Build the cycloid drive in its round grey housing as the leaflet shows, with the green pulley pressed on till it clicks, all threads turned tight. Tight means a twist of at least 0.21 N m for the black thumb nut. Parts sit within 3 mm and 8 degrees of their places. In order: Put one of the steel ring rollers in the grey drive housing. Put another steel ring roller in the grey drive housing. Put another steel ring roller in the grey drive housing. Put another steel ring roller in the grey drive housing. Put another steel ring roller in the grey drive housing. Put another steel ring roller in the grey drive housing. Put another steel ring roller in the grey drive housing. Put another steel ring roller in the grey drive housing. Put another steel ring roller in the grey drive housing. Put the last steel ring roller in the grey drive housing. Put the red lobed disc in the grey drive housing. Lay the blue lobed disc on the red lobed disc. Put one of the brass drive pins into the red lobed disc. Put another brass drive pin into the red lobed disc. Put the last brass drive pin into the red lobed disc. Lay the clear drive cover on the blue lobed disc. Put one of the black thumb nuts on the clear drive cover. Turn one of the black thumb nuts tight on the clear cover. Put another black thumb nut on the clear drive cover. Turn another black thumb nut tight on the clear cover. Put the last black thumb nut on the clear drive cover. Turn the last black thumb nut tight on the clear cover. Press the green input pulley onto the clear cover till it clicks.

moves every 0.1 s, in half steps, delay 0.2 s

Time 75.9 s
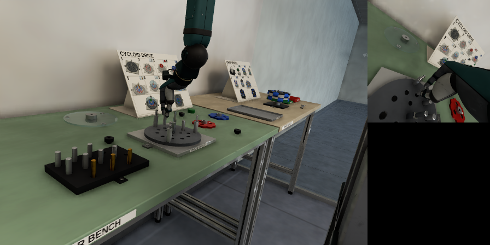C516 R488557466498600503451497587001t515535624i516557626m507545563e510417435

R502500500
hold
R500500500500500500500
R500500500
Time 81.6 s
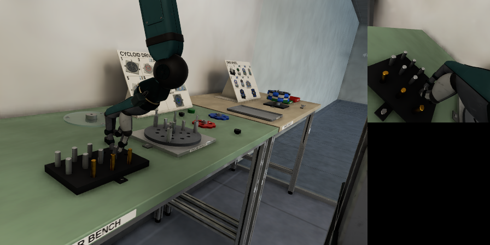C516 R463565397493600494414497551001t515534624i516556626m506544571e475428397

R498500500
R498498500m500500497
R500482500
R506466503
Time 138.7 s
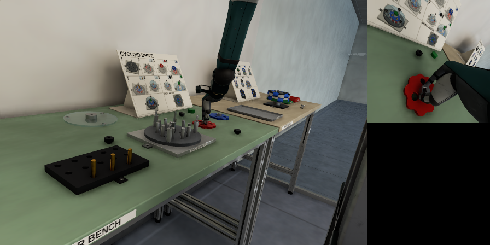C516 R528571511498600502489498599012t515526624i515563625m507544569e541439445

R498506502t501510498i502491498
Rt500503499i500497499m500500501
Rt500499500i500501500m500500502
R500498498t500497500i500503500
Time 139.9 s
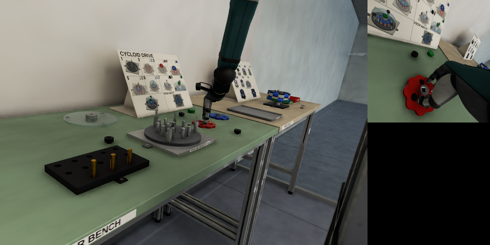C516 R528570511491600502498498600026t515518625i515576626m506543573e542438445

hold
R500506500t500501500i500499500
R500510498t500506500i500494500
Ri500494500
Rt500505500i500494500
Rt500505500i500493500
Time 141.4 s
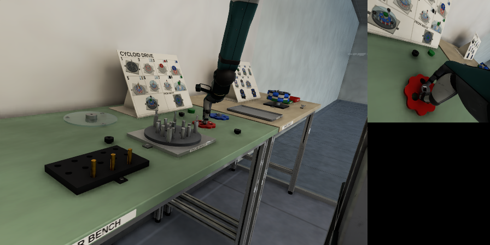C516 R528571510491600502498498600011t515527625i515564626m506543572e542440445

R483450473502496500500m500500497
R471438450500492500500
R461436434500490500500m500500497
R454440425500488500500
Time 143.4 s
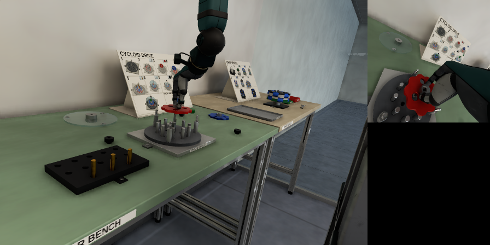C516 R497545456491600499463497593012t515527624i515564626m507545562e514406435

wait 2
R500500502502502502500
R500504502503502505500
R500518502504502503500
R502532500
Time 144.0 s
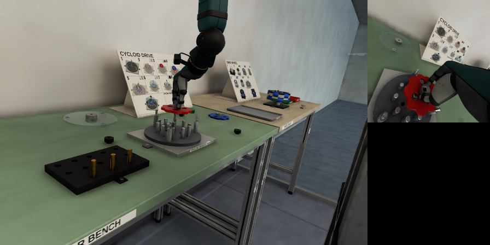C516 R497546456490600500464497593012t515527624i515564626m507545562e514407435

R500538500
R500538500
R500532500
R500522500
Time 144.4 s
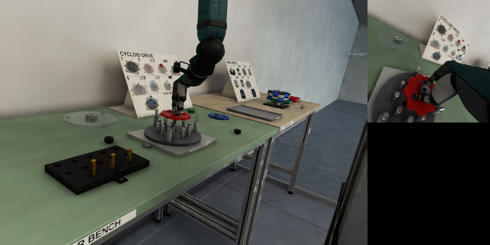C516 R497552456489599501464495593012t515527624i515564626m507545562e513413436

R500516498
R500512500
R500508500
hold
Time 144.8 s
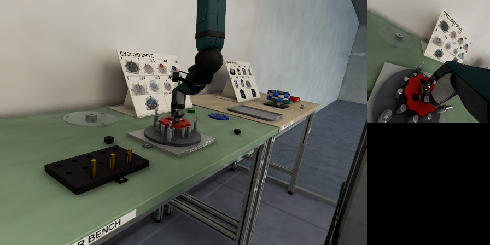C516 R497557456489599501464495593012t515527624i515564626m507545562e513419437

hold
hold
R500506500
R500514500
R500522500
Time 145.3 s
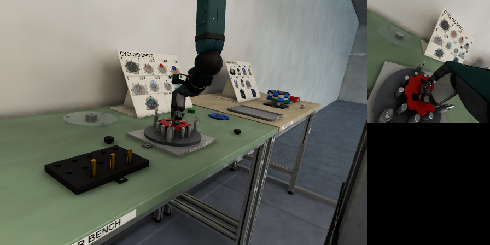C516 R497559456489599501464495593012t515527624i515564626m507545562e513420437

R500524500
R500522500
R500518498
R500510500
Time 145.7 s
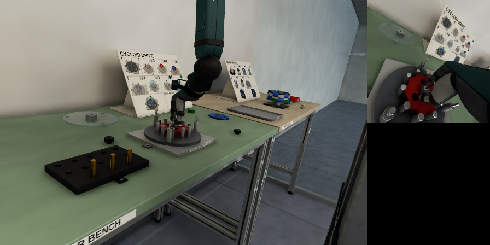C516 R497563456489599501464495593012t515527624i515564626m507545562e513425437

hold
hold
R500500498t500509498i501491497
R500498498t500503499i500497499
R503498496t500499500i500500499
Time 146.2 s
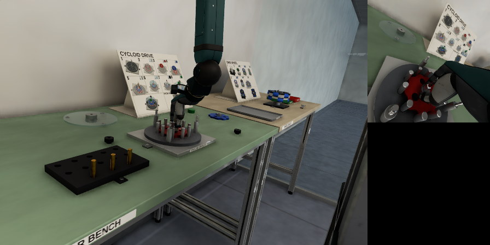C516 R497566456489599501464495593011t515528624i515563625m507545562e513427437

R502494498i500501500
R500482498t500497500i500502500
R504466499t500495500i500504500m500500501
R526452504500506500500t500491500i500511500m500499505
R551442511500514500500t500494500i500509500m500499506
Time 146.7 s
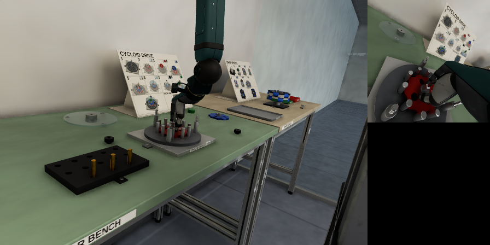C516 R497565456489599501464495593014t515526624i515566625m507545562e513425437

R572444516500520500500m500500506
R588450518500524500500m500500506
R594454519500526500500m500500505
R596456519500526500500m500500504
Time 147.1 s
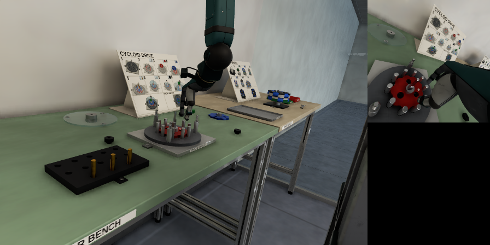C516 R505554457489599502471495596025t515519624i515575625m507543568e520414440

R594458519500526498500
R588462518500524498500
R565478513500518500500
R539496507500510500500
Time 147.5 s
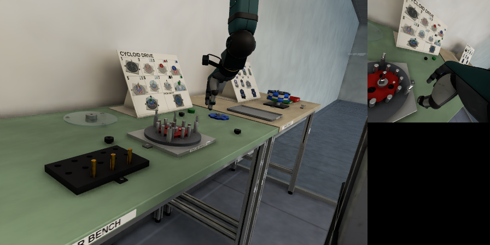C516 R524544461489599504490495599026t515519624i515575625m507544574e536405443

R520504505500504498500
hold
hold
hold
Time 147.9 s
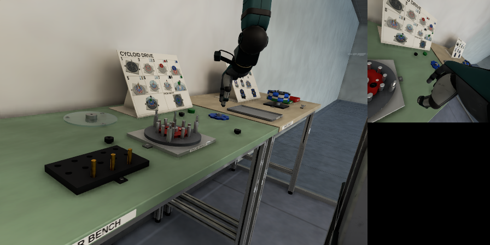C516 R536540464490599505501495600026t515519624i515575625m507544574e544402443

hold
B500500503
B500500510
B500500517
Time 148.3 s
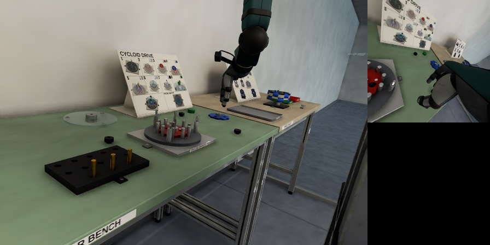C516 R536540464490599506501495600026t515519624i515575625m507544574e544402443

B500500524
B500500530
B500500537
B500500543
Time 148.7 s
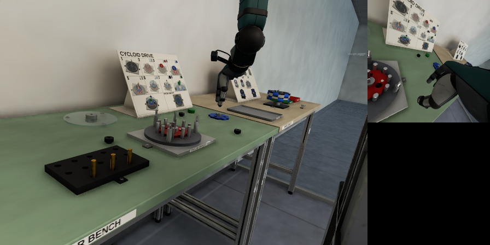C516 R531540463490599505497495600026t515519624i515575625m507544574e540402442

R498500498 B500500549
B500500554
B500500560
B500500564
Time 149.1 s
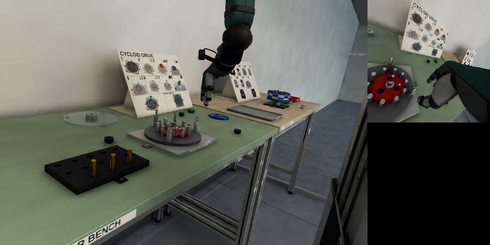C516 R518540457489599504484495599026t515519624i515575625m507544574e529402438

B500500568
B500500572
B500500576
B500500579
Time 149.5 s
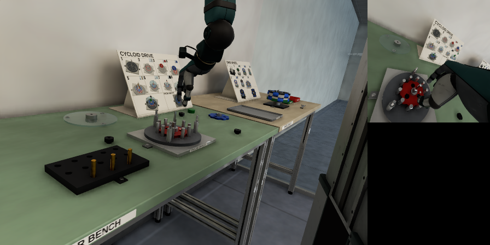C516 R499540446489599502465495594026t515519624i515575625m507544574e513402430

B500500581
B500500583
B500500584
R498498498 B500500585
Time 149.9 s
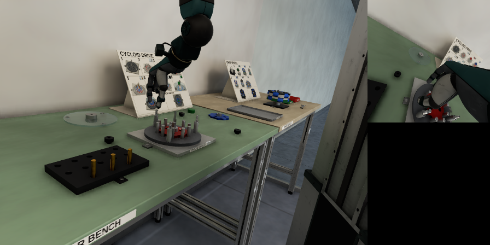C516 R481540431489599499447495585026t515519624i515575625m507544574e496402415

B500500585
B500500585
R500500500 B500500583
B500500581
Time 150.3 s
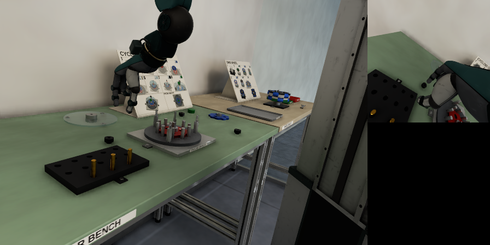C516 R462540403489599496425495566026t515519624i515575625m507544574e482402396

B500500580
B500500577
B500500574
R500500500 B500500570
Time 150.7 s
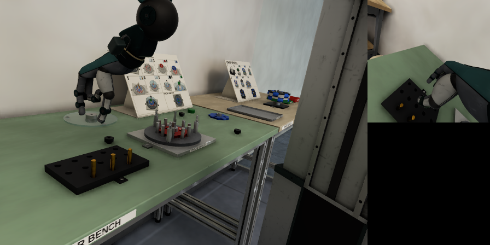C516 R453540377491599494411495546026t515519624i515575625m507544574e474402374

B500500566
B500500560
R500500500 B500500555
B500500550
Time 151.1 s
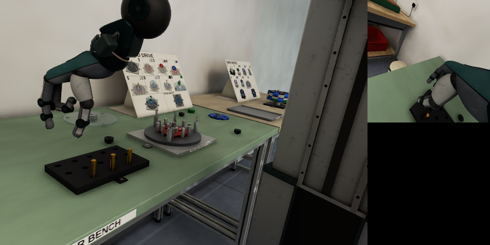C516 R450540352492599492403495526026t515519624i515575625m507544574e472402354

B500500545
R500500500 B500500539
B500500532
B500500525
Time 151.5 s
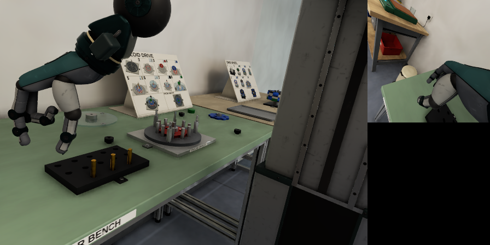C516 R452540335494599491401495510026t515519624i515575625m507544574e473402340

B500500519
R500500500 B500500512
R500500502
B495500500
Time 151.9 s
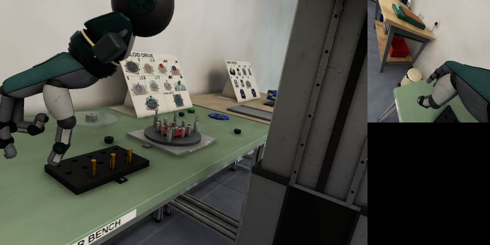C516 R453540325494599490400495502026t515519624i515575625m507544574e474402333

B487500499
B476500499
B466500499
B457500499
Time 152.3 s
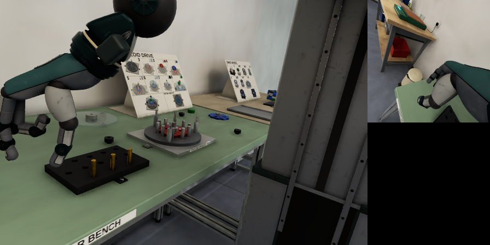C516 R454540326495599491400495502026t515519624i515575625m507544574e476402334

B449500499
B443500499
B438500499
B434500499
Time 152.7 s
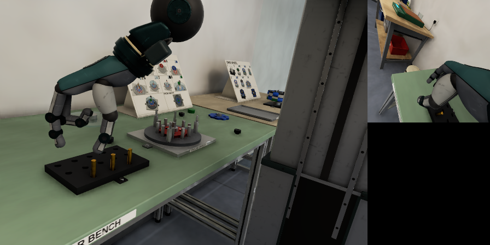C516 R465540341494599491400495502026t515519624i515575625m507544574e486402349

B432500498
B432500498
B434500498
B438500499
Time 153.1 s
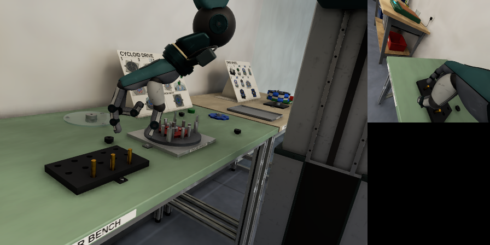C516 R481540365494599490400495502026t515519624i515575625m507544574e502402372

B443500499
B449500499
B457500499
B466500499
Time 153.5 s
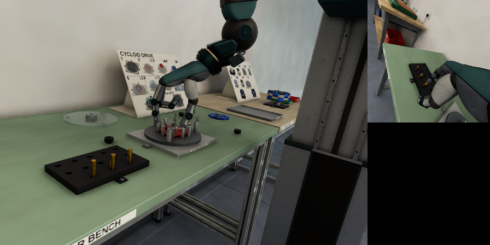C516 R497540388494599490400494503026t515519624i515575625m507544574e518402394

B475500500
B486500500
B495500498
B500500492
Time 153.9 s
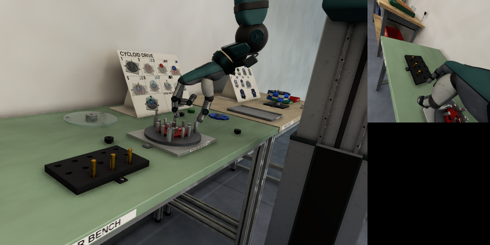C516 R506540401494599490400494503026t515519624i515575625m507544574e527402407

B501500482
B501500470
B500500459
R500500502 B500500450
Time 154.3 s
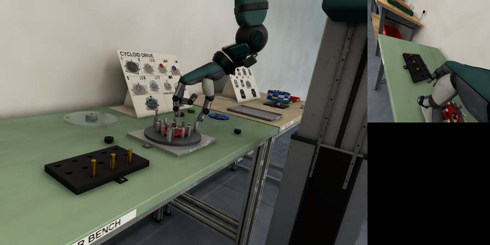C516 R506540404494599491400495505026t515519624i515575625m507544574e527402411

B500500442
B500500434
B500500429
R500500502 B500500425
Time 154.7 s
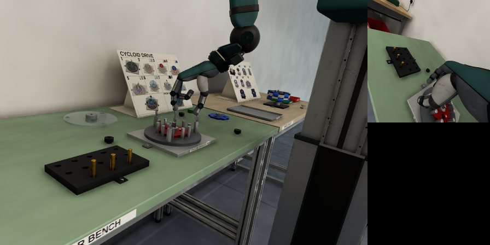C516 R504540421493599492402494520026t515519624i515575625m507544574e525402424

B500500422
B500500421
B500500422
B500500424
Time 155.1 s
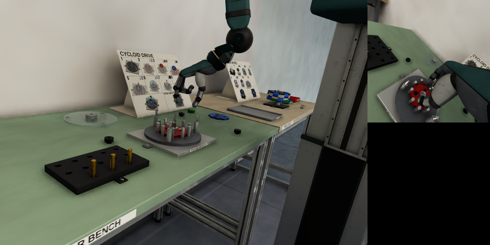C516 R505540443491599493408494538026t515519624i515575625m507544574e527402445

B500500428
B500500433
B500500440
B500500448
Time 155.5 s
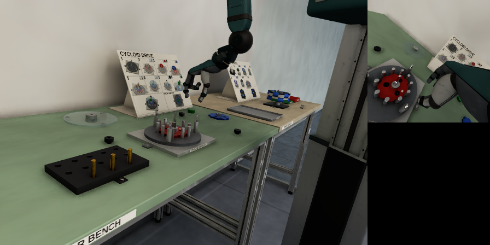C516 R511540469490599495419495559026t515519624i515575625m507544574e533402466

B500500458
B500500468
R500500498 B500500479
B500500489
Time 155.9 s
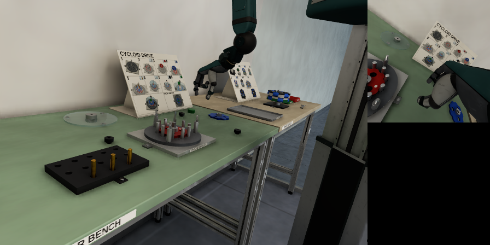C516 R521540489489599497432495573026t515519624i515575625m507544574e540402479

hold
hold
R505504511500504502500 B500500500
R513510526498512502500
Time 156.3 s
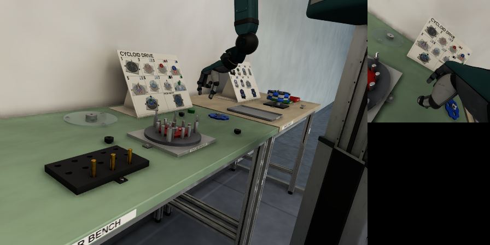C516 R523540492489599498435495576026t515519624i515575625m507544574e543402482

R522518547495520503500
R531524565495528507500
R538528578497532510500
R541530582497534510500
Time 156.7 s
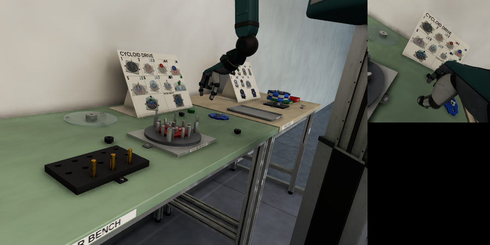C516 R526543498487599497441495581026t515519624i515575625m507544574e545405486

R543530585495534509500
R544530589497534510500
R546532591497534510500
R546534591497532510500
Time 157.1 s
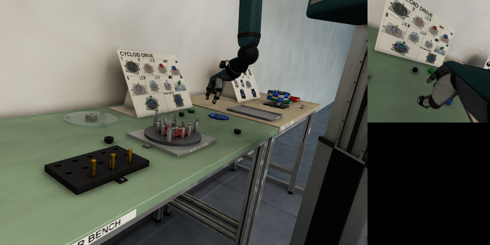C516 R533549515479598497464495593026t515519624i515575625m507544574e555412495

R546534591499532510500
R548532591498532512500
R546532589498530512500
R543532581499526510500
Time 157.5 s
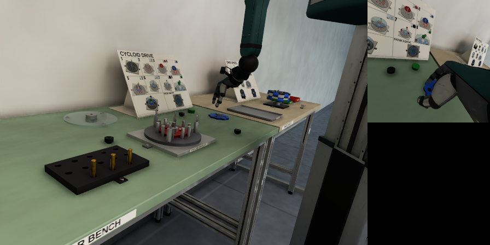C516 R540555532473596500485496599026t515519624i515575625m507544574e565420502

R531532553499516506500
R517528525500508502500
R507518509
hold
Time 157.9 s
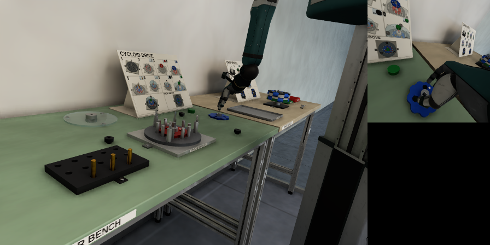C516 R549563551465594505507498600026t515519624i515575625m507544574e574429506

hold
hold
hold
R504512499500502502500
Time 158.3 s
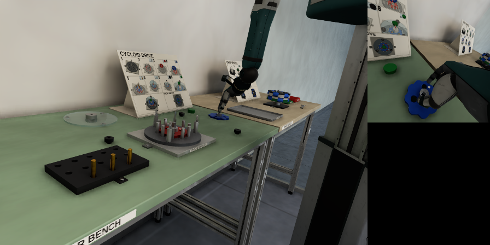C516 R550566552465594505508498600026t515519624i515575625m507544574e574432506

R506522499502504502500t500504500i500496500m500500499
R504526501t500500501i500500501m499500500
R502522500t500504500i500496500m500500499
R500514498t500504500i500495500m500500501
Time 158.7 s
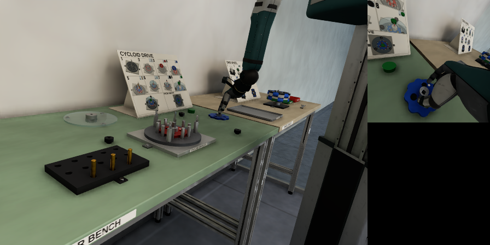C516 R550568552464593505509498600026t515519624i515575625m507544574e575434506

Rt500505500i500493500
Rt500504500i500494500
Rt500504500i500494500
Rt499505500i500493500
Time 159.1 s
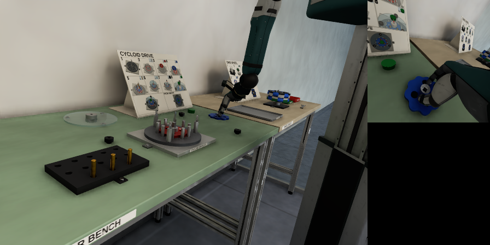C516 R550571552464593506509497600018t515523624i515570626m506543574e575437506

Rt499502499i500496499
Rt500507498i501493497m500500498
Rt500507498i501493497m500500497
R498498500499494494500t500509499i501491498m500500497
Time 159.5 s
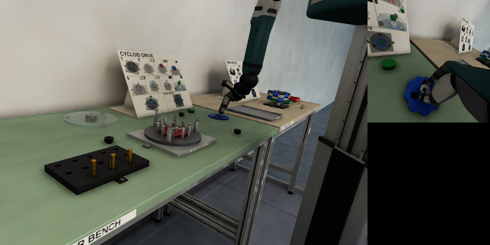C516 R550571552464593506509497600014t515526625i515565626m506544574e575437506

R496492499500486488500t500505499i501494499m500500497
R492486497501474478500m500500497
R489480494502464470500m500500497
R485480494503456466500t501507499i501493499m500500497
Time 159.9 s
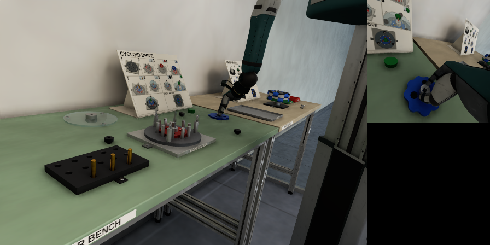C516 R550571552470595503502497600013t515526624i515564625m506544571e575436506

R483482492507452465500t501508498i501492498m500500497
R486484488511452467500t501509498i501491497m500500497
R486484488512452469500t501510498i501490497m500500497
R486486488514452470500t501512497i502489497m500500497
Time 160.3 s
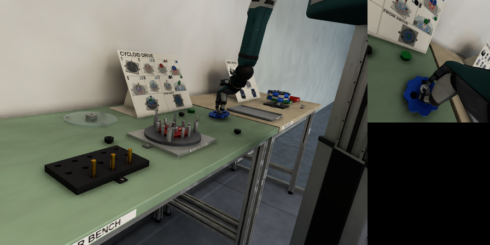C516 R548567550494600502468497595012t516526624i515564626m507544567e572430505

R486488486516452470500m500501498
R488490486520454472500
R490492486524458475500m500501499
R497500494519470482500
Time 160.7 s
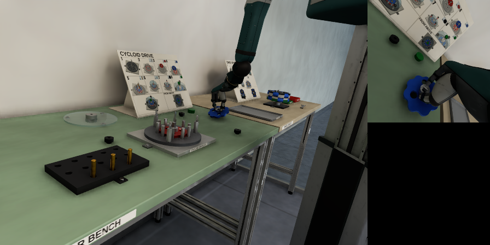C516 R546564548514598516436497577012t516527624i516564625m507545563e568427504

R505510505512484489500
R512520516505496495500
R517526523502502498500
R518530519500504500500
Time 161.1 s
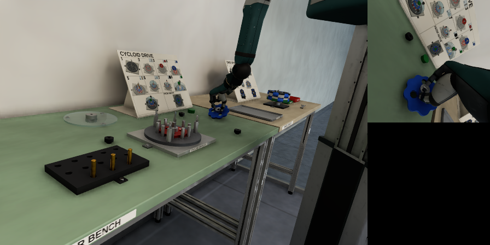C516 R547565548521593530422497563012t516527624i516564625m507545563e566428503

R513526512500504500500t501509498i501491497
R505514505t500503499i500497499
Rt500499500i500501500
R502498500t500497500i500503500
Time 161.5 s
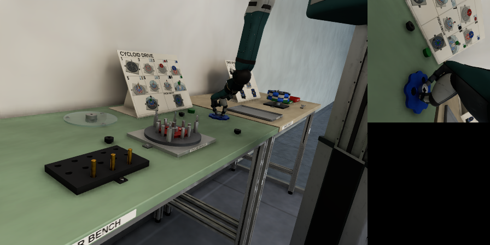C516 R549571552522593530424498565013t516527624i516564625m507545563e569435504

Rt500495500i500505500
R502498502495506503500t500491500i500511500m500499505
R502498502490516511500t500494500i500509500m500498507
R501496504483528518500i499505500m500498507
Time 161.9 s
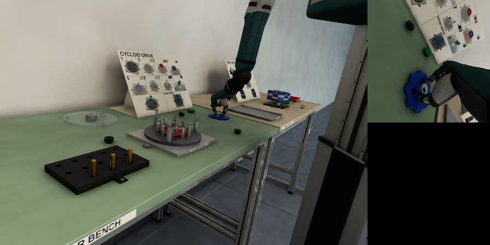C516 R550571552522593530424498565019t516523624i516568625m507545563e569435504

R503496505478540525500m500500506
R505496505478548531500m500500504
R505498505479552533500m500501503
R505498505483552536500
